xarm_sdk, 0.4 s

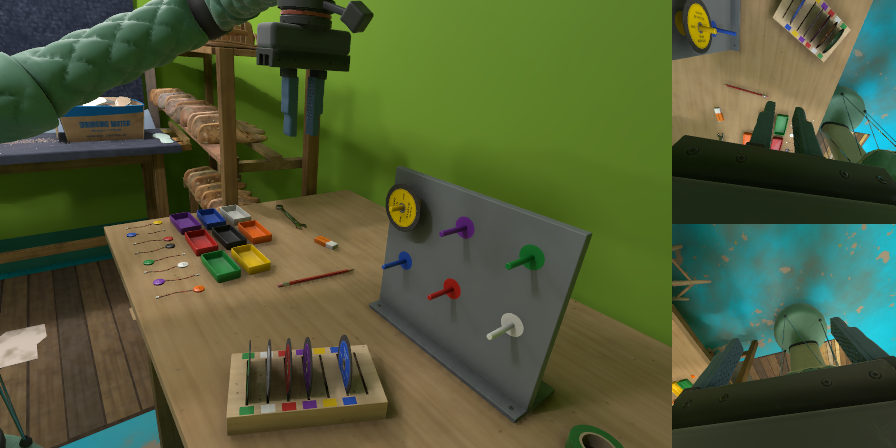R 542 45 328, 0 0 -100, 0 -100 0, 110. L 426 694 333, 0 -1 -100, 3 -100 1, 23. Camera 912 441 422, -77 51 -39, 53 85 7
right.set_servo_cartesian([541.8, 45.3, 328.0, 179.9, 0.1, 0.0])
right.set_gripper_position(850)
left.set_servo_cartesian([426.5, 693.9, 333.3, 179.5, 0.1, 1.5])
left.set_gripper_position(177)

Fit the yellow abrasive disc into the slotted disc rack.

right.set_servo_cartesian([541.7, 45.3, 328.0, 179.9, 0.1, 0.0])
left.set_servo_cartesian([463.7, 784.3, 315.5, 180.1, 0.3, 2.3])
left.set_gripper_position(100)
